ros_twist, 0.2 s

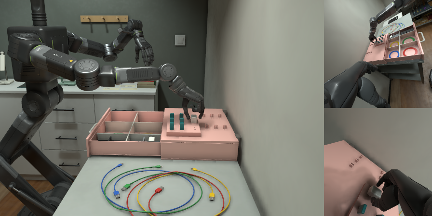R 729 -248 930, 7 0 -100, 100 -1 7, 20, tips 15 23 125, 15 71 125, 7 44 74, -10 40 66, -22 39 60. L 457 215 1085, 0 0 -100, -57 82 0, 96, tips 15 12 123, 21 -106 124, 4 -106 125, -13 -107 122, -28 -104 102. Base. Camera 641 -1363 1324, -4 95 -31, 100 4 0

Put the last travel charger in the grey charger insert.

right_twist: {linear: {x: 0.000, y: 0.000, z: 0.000}, angular: {x: 0.00, y: 0.00, z: 0.00}}
right_gripper: {position: 0.013}
right_thumb: {thumb_x: 0.001, thumb_y: 0.027, thumb_z: 0.000}
right_index: {index_x: 0.001, index_y: -0.022, index_z: 0.000}
right_middle: {middle_x: 0.000, middle_y: 0.000, middle_z: 0.000}
right_ring: {ring_x: 0.000, ring_y: 0.000, ring_z: 0.000}
right_little: {little_x: 0.000, little_y: 0.000, little_z: 0.000}
left_twist: {linear: {x: 0.000, y: 0.000, z: 0.000}, angular: {x: 0.00, y: 0.00, z: 0.00}}
left_gripper: {position: 0.096}
left_thumb: {thumb_x: 0.000, thumb_y: 0.000, thumb_z: 0.000}
left_index: {index_x: 0.000, index_y: 0.000, index_z: 0.000}
left_middle: {middle_x: 0.000, middle_y: 0.000, middle_z: 0.000}
left_ring: {ring_x: 0.000, ring_y: 0.000, ring_z: 0.000}
left_little: {little_x: 0.000, little_y: 0.000, little_z: 0.000}
cmd_vel: {linear: {x: 0.000, y: 0.000}, angular: {z: 0.00}}
